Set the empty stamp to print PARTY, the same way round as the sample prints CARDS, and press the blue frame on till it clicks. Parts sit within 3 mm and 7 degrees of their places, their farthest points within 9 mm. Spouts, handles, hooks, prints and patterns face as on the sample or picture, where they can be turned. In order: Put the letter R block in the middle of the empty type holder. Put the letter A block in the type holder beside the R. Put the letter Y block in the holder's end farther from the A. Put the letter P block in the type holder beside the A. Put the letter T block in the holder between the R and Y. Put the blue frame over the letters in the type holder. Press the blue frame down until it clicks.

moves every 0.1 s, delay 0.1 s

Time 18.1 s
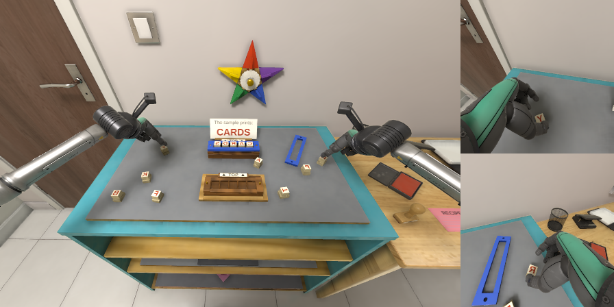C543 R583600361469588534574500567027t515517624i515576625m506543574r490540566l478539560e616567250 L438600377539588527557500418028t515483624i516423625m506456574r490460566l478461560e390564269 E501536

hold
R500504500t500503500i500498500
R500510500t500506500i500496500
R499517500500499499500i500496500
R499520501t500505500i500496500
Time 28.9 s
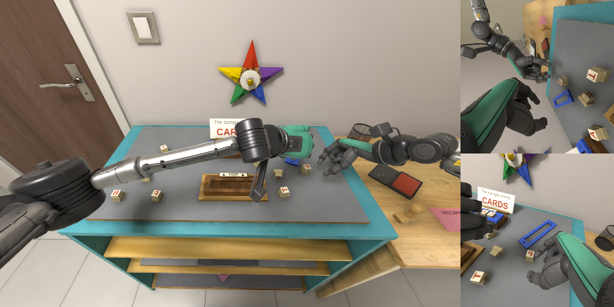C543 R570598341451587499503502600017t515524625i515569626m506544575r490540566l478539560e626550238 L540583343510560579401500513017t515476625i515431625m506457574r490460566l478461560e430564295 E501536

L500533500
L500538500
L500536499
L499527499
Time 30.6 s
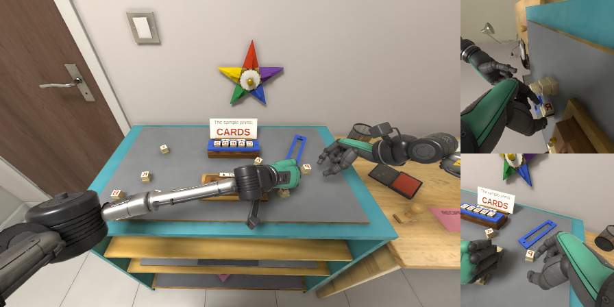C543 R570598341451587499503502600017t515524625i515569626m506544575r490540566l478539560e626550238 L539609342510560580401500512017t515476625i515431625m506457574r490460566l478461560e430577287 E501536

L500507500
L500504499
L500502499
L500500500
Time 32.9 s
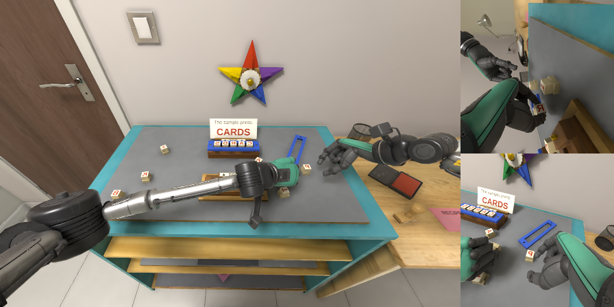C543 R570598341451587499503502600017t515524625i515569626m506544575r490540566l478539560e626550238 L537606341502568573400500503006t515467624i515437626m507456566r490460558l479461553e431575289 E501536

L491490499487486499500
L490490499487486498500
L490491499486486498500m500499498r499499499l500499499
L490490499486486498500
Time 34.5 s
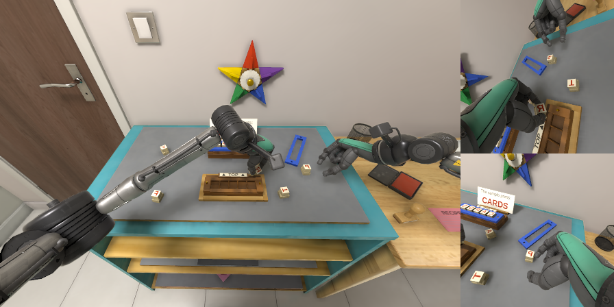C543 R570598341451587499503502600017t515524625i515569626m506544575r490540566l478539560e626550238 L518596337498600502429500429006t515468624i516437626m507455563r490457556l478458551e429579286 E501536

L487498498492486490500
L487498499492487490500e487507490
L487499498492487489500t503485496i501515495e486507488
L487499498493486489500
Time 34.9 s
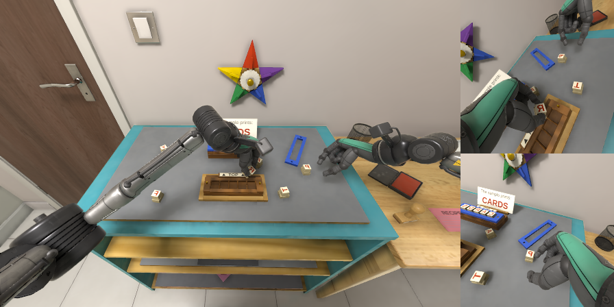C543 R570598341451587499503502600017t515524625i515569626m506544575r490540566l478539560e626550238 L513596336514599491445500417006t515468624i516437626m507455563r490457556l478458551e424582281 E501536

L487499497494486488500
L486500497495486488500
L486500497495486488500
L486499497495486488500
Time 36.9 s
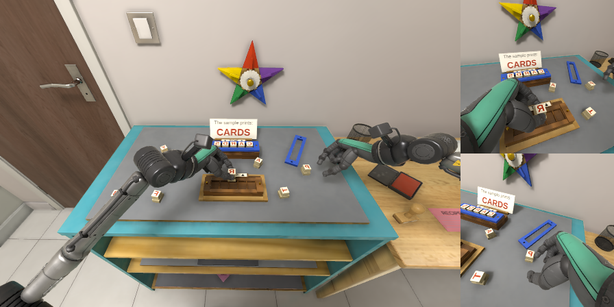C543 R570598341451587499503502600017t515524625i515569626m506544575r490540566l478539560e626550238 L501595333565576500496503400007t515468625i515438626m507455562r490457556l478458551e411595255 E501536

L502511497
L501513499
L500512500
L500510500
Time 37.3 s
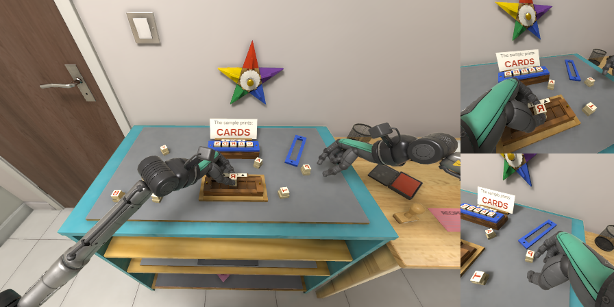C543 R570598341451587499503502600017t515524625i515569626m506544575r490540566l478539560e626550238 L502600332564577501495506400007t515468625i515438626m507455562r490457556l478458551e411596252 E501536

L500508500
L500506500
L500504500
L500503500
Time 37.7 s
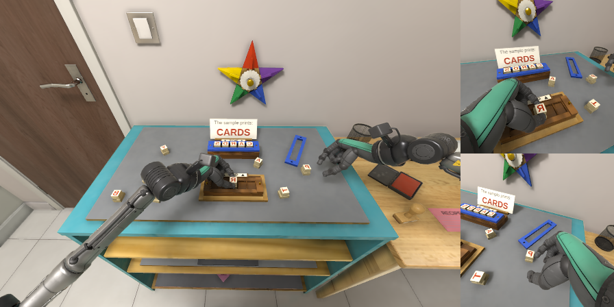C543 R570598341451587499503502600017t515524625i515569626m506544575r490540566l478539560e626550238 L502603332564577501495506400007t515468625i515438626m507455562r490457556l478458551e411596251 E501536

hold
L500500499
hold
L499500500
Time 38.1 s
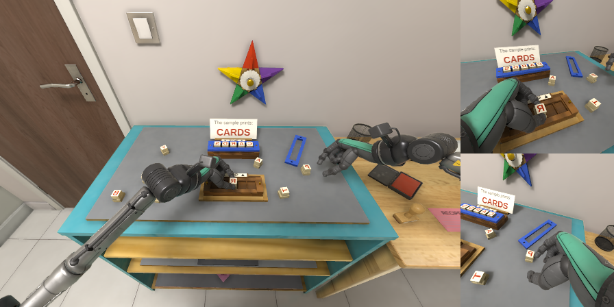C543 R570598341451587499503502600017t515524625i515569626m506544575r490540566l478539560e626550238 L502604332564577501495506400007t515468625i515438626m507455562r490457556l478458551e411596251 E501536

R499499500t500499500i500502500 Lt501489497i502511496
R495498501500502500500t500493500i500507500 Lt500496499i500504499
R488497504500504500500 Lt500501500i500499500
R478497508500508500500 Lt500501500i500499500
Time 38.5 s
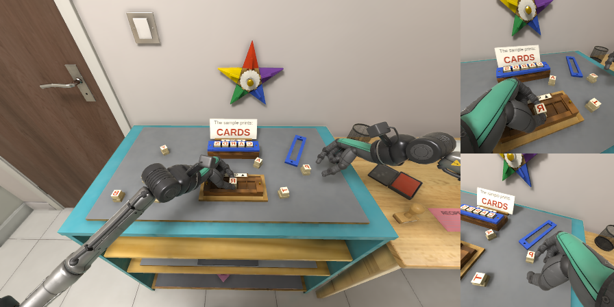C543 R568597342451587501506502600025t515519625i515575626m506544575r490540566l478539560e625552239 L501604332564577501495506400008t515469625i515436626m507455562r490457556l478458551e410596251 E501536

R467496512500512499500 L500500500t500502500i500499500
R458496516500516499500 Lt500502500i500498500
R452497518500518499500 Lt500506500i500495500m500500502r500501501l500501501
R449499519501519499500 Lt500510500i500490500r500501502l500500503
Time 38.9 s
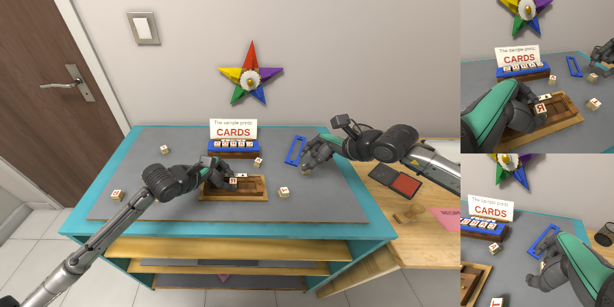C543 R552596348453588510526503596027t515518625i515576626m506544575r490540566l478539560e618564250 L501604332564577501495506400013t515472625i515433626m507455563r490457556l478458551e411596251 E501536

R449501520501520499500 L500499500t500511500i500490500m500502507r500502506l500501504
R452505518501519499500 L500496500m500502508r500501504l501503504
R457508516501516499500 L498493501501499500500m500501507r500501507l501502504
R467511512500512499500 L493490504500498501500m500499505r500501505l501501504
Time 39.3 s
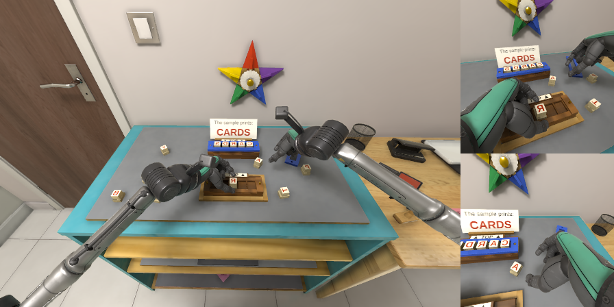C543 R532598357459588523551501586027t515518625i515576626m506544575r490540566l478539560e600576266 L501603332564577502495506400027t515482625i515424626m507457571r490459562l478461556e411596251 E501536

R477512508500509499500 L486488508500496502500r500501503l501500502
R488511504e489502509 L477488515500493502500r500500502l500500502
R496509501e500497504 L469490521499490503500r500500501l500500501
R501505500e503497501 L463494525498488503500
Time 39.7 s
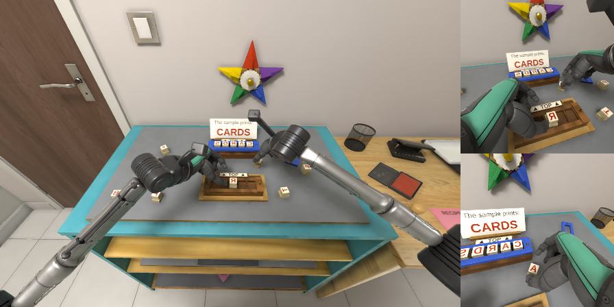C543 R526602359462589526557500582027t515518625i515576626m506544575r490540566l478539560e594578271 L492598338561579507505505400028t515483625i515423626m507456574r490460566l478461559e408594253 E501536

R501502500500500500500e501499500 L460496527499488504500
L458498528499487504500
L458498528498487504500
L458499528498487504500e494491508
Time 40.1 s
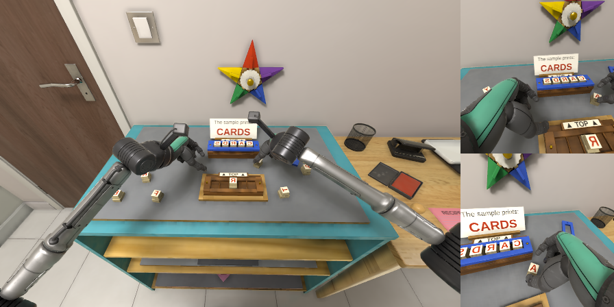C543 R526603359462589526558500582027t515518625i515576626m506544575r490540566l478539560e594578271 L475597351555582516523504403028t515483625i515423626m507456574r490460566l479461559e406591255 E501536

L458500528498487504500e494491509
L459502528498487504500e497492509
L459504527498487503500e499494510
L459505528498487503500
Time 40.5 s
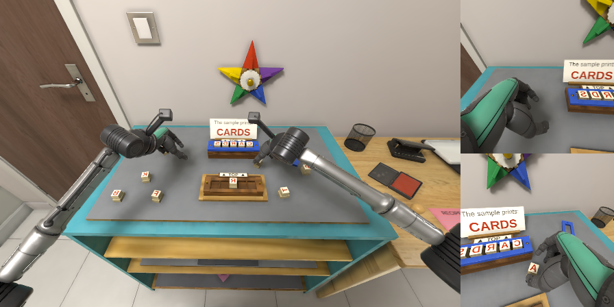C543 R526603359462589526557500582027t515518625i515576626m506544575r490540566l478539560e594578271 L457598363547585523540502409028t515483625i515423626m507456574r490460566l479461560e404588259 E501536

L460508527497487503500
L466508524498489503500
L472508519498491503500
L480506513499494502500
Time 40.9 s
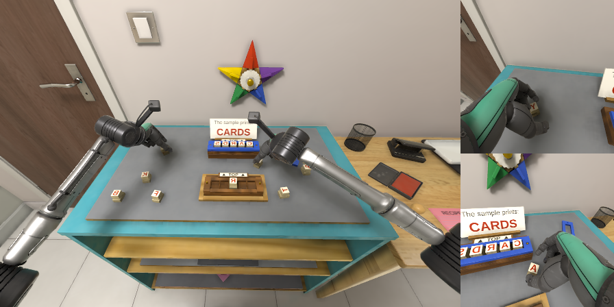C543 R526603359462589526557500582027t515518625i515576626m506544575r490540566l478539560e594578271 L442602374540588526554500416028t515483625i515423626m507456574r490460566l479461560e405586264 E501536

L488503508500496501500
L495501503
L499500501500499500500
hold
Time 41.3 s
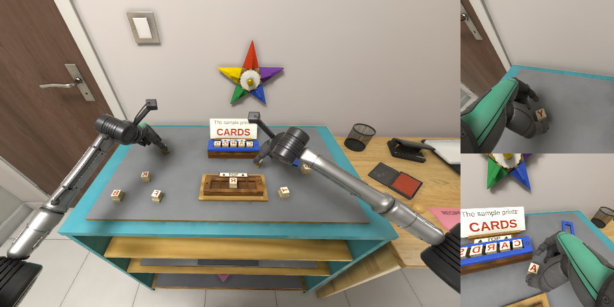C543 R526603359462589526557500582027t515518625i515576626m506544575r490540566l478539560e594578271 L438603376538588527558501418028t515483625i515423626m507456574r490460566l479461560e406586265 E501536

hold
R500502499t500505500i500496500 L500499499
R500506499t500507500i500494500
R500511499t500507500i500494500
R499513500500499500500t500505500i500494500
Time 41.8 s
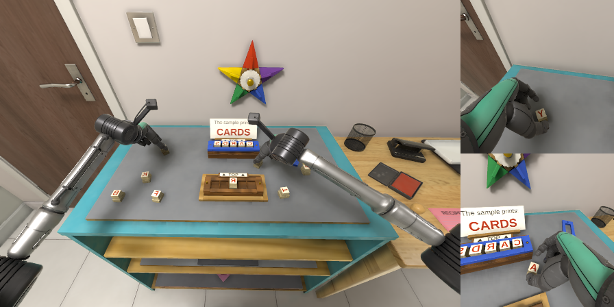C543 R526605359462589526557500582020t515523625i515572626m506544574r490540566l478539560e594578270 L438603376538588527558501418028t515483625i515423626m507456574r490460566l479461560e406586265 E501536

R500511500t500505500i500494500
R500507500t500505500i500494500
R500503500t500505500i500494500
R500501499t500505500i500493500
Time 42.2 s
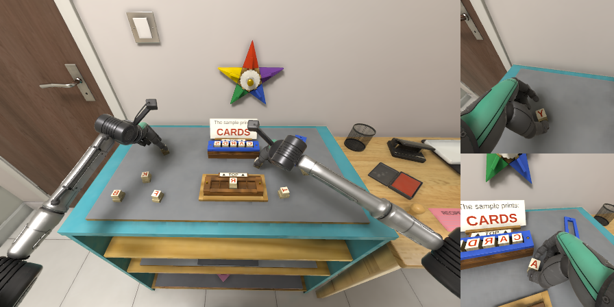C543 R526609359462589526557500582010t515529625i516565626m506544574r490540566l478539560e594579269 L438603376538588527558501418028t515483625i515423626m507456574r490460566l479461560e406586265 E501536

Rt500505500i500493500
R500500500t501505498i501494498m500500499
Rt501511496i502489496m500500497r500500497l501501498
R500500500t501516494i502486494
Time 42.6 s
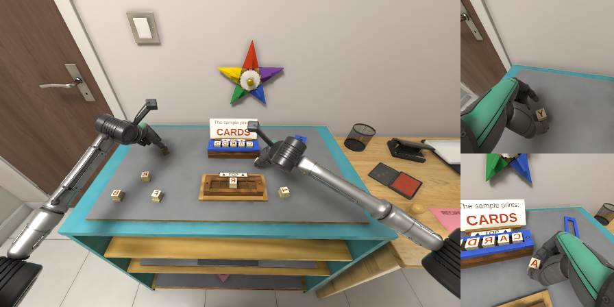C543 R526609359462589526557500582008t515530625i515561626m506544574r490540566l478539560e594579269 L438603376538588527558501418028t515483625i515423626m507456574r490460566l479461560e406586265 E501536

R500496500i502486495m500500497r500500497l501501497
R500492499t501515496m500500497r500500497
R499486499t501514496m500500497l501500498
R499481498500499500500m500500497r500500497l500500498
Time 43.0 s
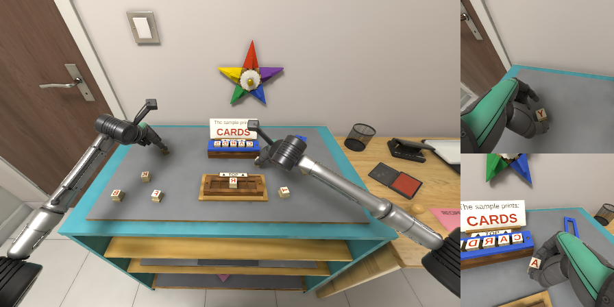C543 R526607359462589526557500582007t515531624i515561626m507544570r490540562l479540556e594578270 L438603376538588527558501418028t515483625i515423626m507456574r490460566l479461560e406586265 E501536

R496479493500495500500
R493481488500492500500m500500497r500501497l500500498
R490486482500488500500
R487491477500485500500m500500497r500501498l500501498
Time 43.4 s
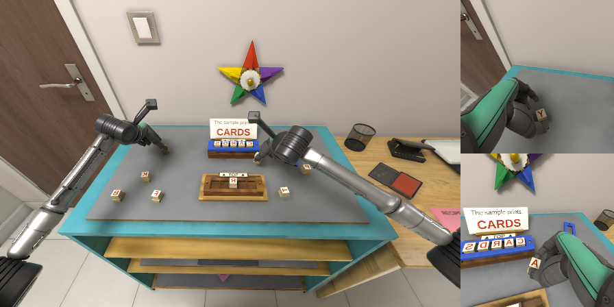C543 R523599355460589523550500587007t515531624i515561626m507544567r490541559l479540554e597576270 L438603376538588527558501418028t515483625i515423626m507456574r490460566l479461560e406586265 E501536

R484494474500483500500
R483495473500482500500m500500497r500501498l500501498
R484496473500482500500
R484497473500482500500
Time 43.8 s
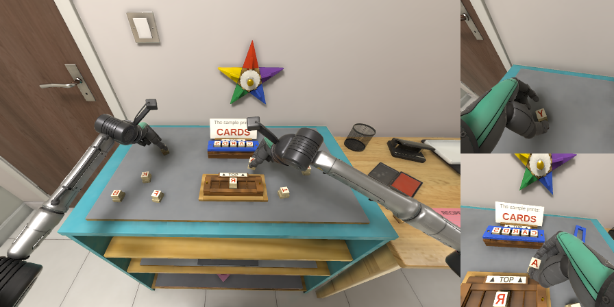C543 R516597344456589513527500596007t515531624i515561626m507544564r490542557l478541552e602574267 L438603376538588527558501418028t515483625i515423626m507456574r490460566l479461560e406586265 E501536

R486497476500484500500m500501499r499501499l500501499
R489498481500487500500e504500495
R492499488500491500500
R495499493500495501500
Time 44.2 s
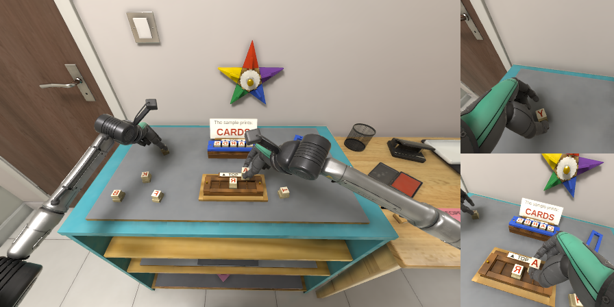C543 R511596334455589503506500600007t515531624i515561626m507545562r490543555l478542551e604573265 L438603376538588527558501418028t515483625i515423626m507456574r490460566l479461560e406586265 E501536

R498500497
R500500499499499500500
hold
R500499500500500500500
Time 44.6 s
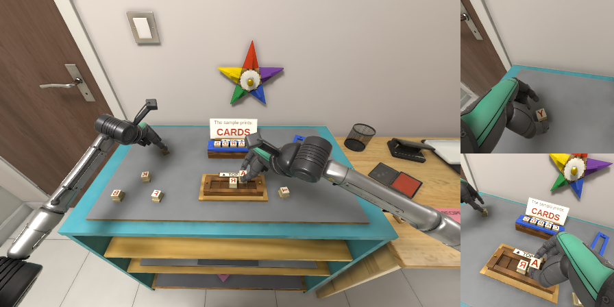C543 R510596333454589501503500600007t515531624i515561626m507545562r490543555l478542551e604573265 L438603376538588527558501418028t515483625i515423626m507456574r490460566l479461560e406586265 E501536

hold
hold
R500501500
R500503500
R500506500500501500500
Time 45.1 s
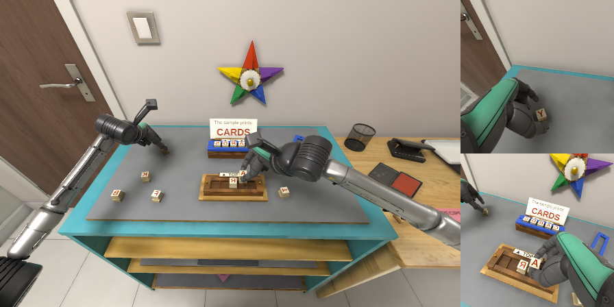C543 R510596333454589501503500600007t515531624i515561626m507545562r490543555l478542551e604573265 L438603376538588527558501418028t515483625i515423626m507456574r490460566l479461560e406586265 E501536

R500509500
R500510499501501499500
R500510499
R500509500
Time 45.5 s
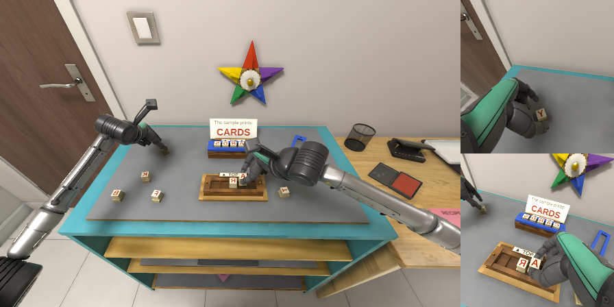C543 R510600333455589502504499600007t515531624i515561626m507545562r490543555l478542551e604575264 L438603376538588527558501418028t515483625i515423626m507456574r490460566l479461560e406586265 E501536

R500508500
R500507500
R500506500
R500504500
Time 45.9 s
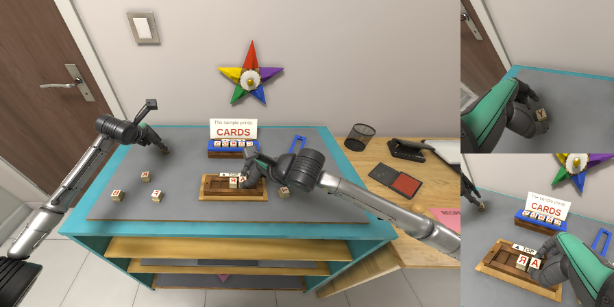C543 R510604333455589503504499600007t515531624i515561626m507545562r490543555l478542551e603576263 L438603376538588527558501418028t515483625i515423626m507456574r490460566l479461560e406586265 E501536

hold
hold
R500500499t501511497i502489496 L500503500t500496500i500504500
Rt500504499i500496499 L500506501t500494500i500506500
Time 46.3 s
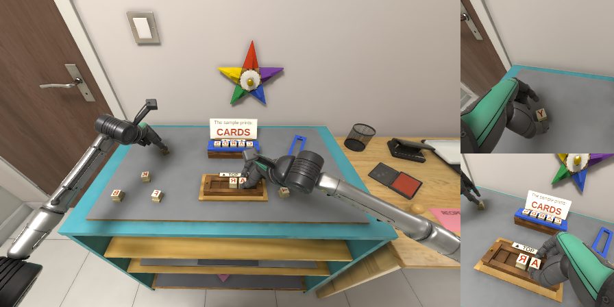C543 R510604333455589502504499600007t515531624i515561626m507545562r490543555l478542551e603576263 L438603376538588528558501418028t515483625i515424626m507456574r490460566l479461560e406586265 E501536

R500500500t500499500i500501500 L500511500t500494500i500506500
Rt500498500i500501500 L500513500t500494500i500507500
Rt500498500i500501500 L500511500t500495500i500507500
Rt500498500i500502500 L500507500t500494500i500507500
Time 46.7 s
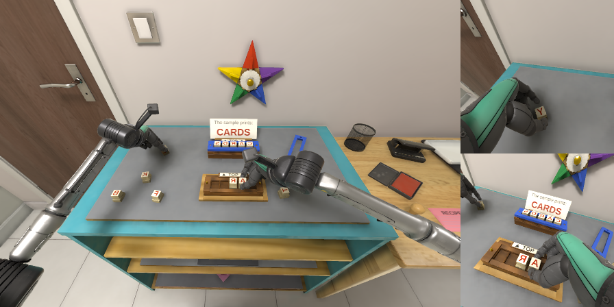C543 R510605333455589502504499600010t515529624i515563626m507545562r490543555l478542551e603576263 L438608376538588527558501418017t515476625i515432626m507456574r490460566l479461560e406587264 E501536

Rt500495500i500507500m500500502r500499502l500499501 L500504500t500494500i501507500
Rt500490500i500511500m500497504l501497503 Lt500494500i501507500
R500497500t500490500i500511500m500498507r500500505l500499504
R502494500m500498507r500499504l501498504 Lt500494498i501507498r500500499
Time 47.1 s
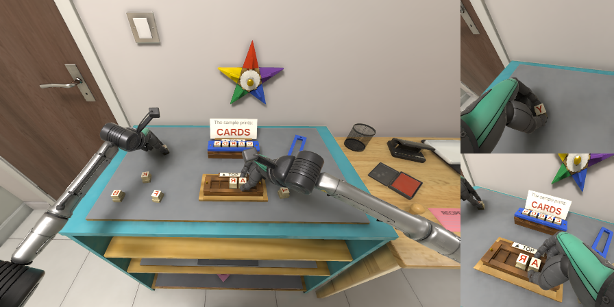C543 R510605333455589502504499600020t515522624i515571626m507543565r490542557l478540553e603576263 L438609376538588527558501418009t515471625i516438627m507456574r490460566l479461560e406587264 E501536

R509490503m499500506r500499507l501499505 Lt500488496i501512495m500500497r500500497l501500498
R517489506500499500500m499501505 Lt501484495i502515494
R529490510500498500500r500500504 Lm500500497r500500497l501500497
R538491513500498501500r500500502l500500502 Lm500500497r500500497
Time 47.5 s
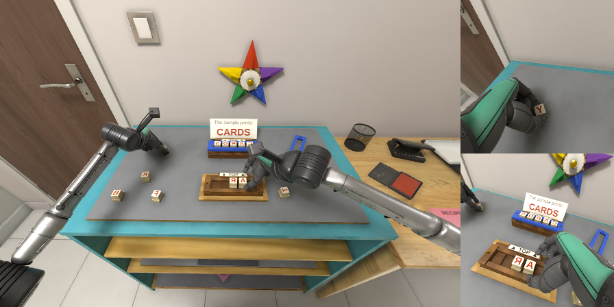C543 R515601335455589502503499600028t515517624i515577626m506543573r490540565l479539558e608571261 L438609376538588527558501418007t515470625i515439625m507456572r490460564l479461558e406587264 E501536

R545494515500498501500 L501496499m500500497r500500497l501500497
R549497516500497500500i500499500 L503493497499501500500m500500497r500500497
R551499517500497500500 L508489493500503500500
R550501517500497500500 L514487488500505500500m500500497r500499497l500500498
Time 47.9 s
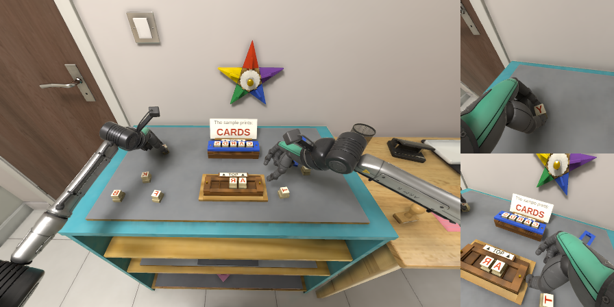C543 R534599341454589500499499600028t515517624i515577626m506544574r490540566l478539560e617562254 L439607375539588526557500418007t515470625i515440625m507456568r490460560l480461555e406587264 E501536

R550504517499498500500 L522486482500508500500
R548507517500498500500 L529485476500511500500e492498494
R543509515500498500500 L534485471500513500500m500500497r499499498l500499499
R535509512500498500500 L536486470499514500500
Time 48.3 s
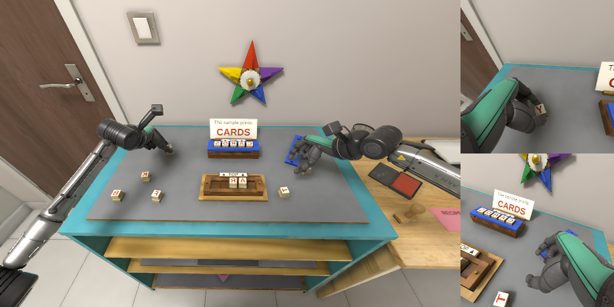C543 R555601348454589498496500600028t515517624i515576626m506544574r490540566l478539560e620558250 L449601367541588522546501411007t515470625i515440625m507456566r491459558l479461553e403587261 E501536

R524506508 L537488469499514500500
R515505504 L538490469500514500500m500499499r500499499l500499499
R507502502 L539491468500515499500
L538493468500515499500
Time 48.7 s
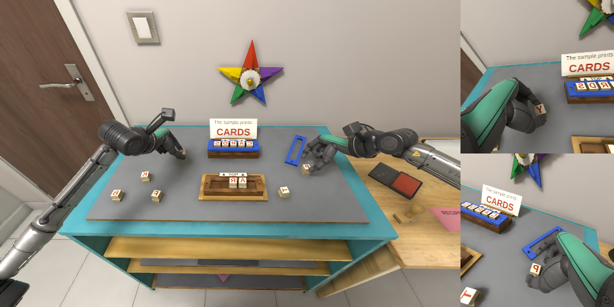C543 R565603351454589497494500600028t515517624i515576626m506544574r490540566l478539560e621557249 L465597353544589513527501404008t515470625i515440625m507455563r490458556l478459552e403588259 E501536

R499500500 L538497468499514499500
L538500470499514500500
R500500500500499500500 L533501474500512500500
L527502478500510500500
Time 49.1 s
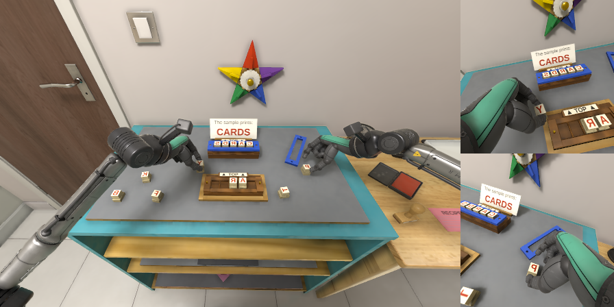C543 R565603351454589497494500600028t515517624i515576626m506544574r490540566l478539560e621558249 L481596339546589503507500400008t515470625i515440625m507455563r490458556l478459551e405590258 E501536

L519503484500507500500
L511502490500505499500
L505501496
L501500499
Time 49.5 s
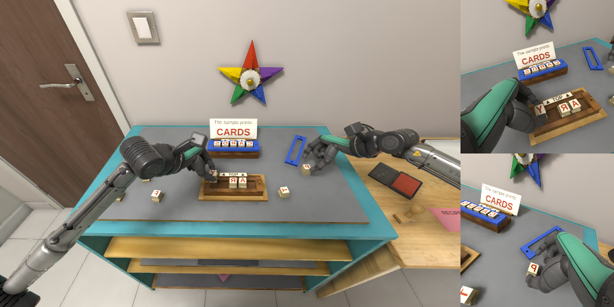C543 R565603351454589497494500600028t515517624i515576626m506544574r490540566l478539560e620558250 L488597333547588499497500400008t515470625i515440625m507455563r490458556l478459551e406591257 E501536

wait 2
L500501500
L500502500499499500500
L500505501
L500508501
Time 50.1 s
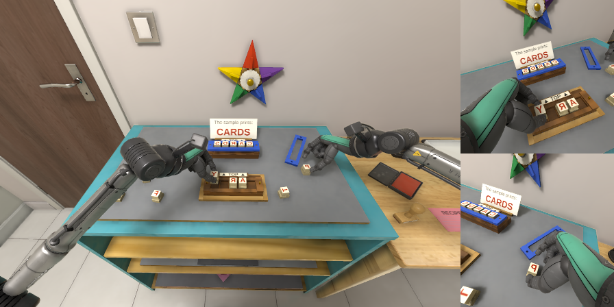C543 R565603351454589497494500600028t515517624i515576626m506544574r490540566l478539560e621558250 L488597333547588499498500400008t515470625i515440625m507455563r490458556l478459551e407591257 E501536

L500510500
L500509500
L500508500
L500507500
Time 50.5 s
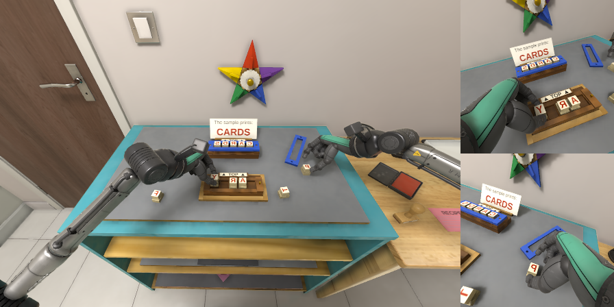C543 R565603351454589497494500600028t515517624i515576626m506544574r490540566l478539560e621558250 L488601333547588499498499400008t515470625i515440625m507455563r490458556l478459551e406592256 E501536

L499506499
L499504499t502484495r500499500l500499500
L500503500
hold
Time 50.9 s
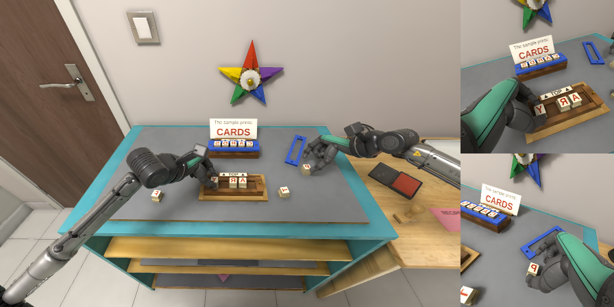C543 R565603351454589497494500600028t515517624i515576626m506544574r490540566l478539560e621558250 L488604333547588499498499400008t515470625i515439625m507455563r490457556l478458551e406592254 E501536

L500501500
L500500500
hold
hold
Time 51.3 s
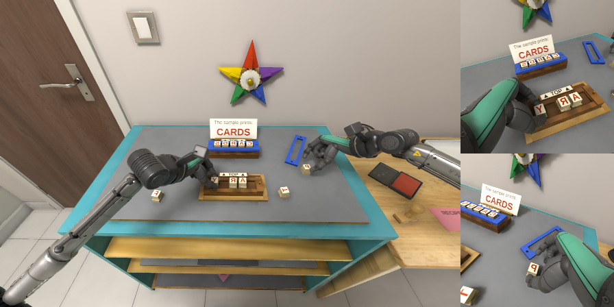C543 R565603351454589497494500600028t515517624i515576626m506544574r490540566l478539560e621558250 L488604333547588499498500400008t515470624i515439625m507455563r490457556l478458551e406592254 E501536

R499503500t501505500i500494500 Lt501492498i501507498
R499506500 Lt500499500i500500501
R500511500500499499500t500505500i499494500 Lt500501500i500499500
R500514500t500504500i500494500 Lt500501500i500499500
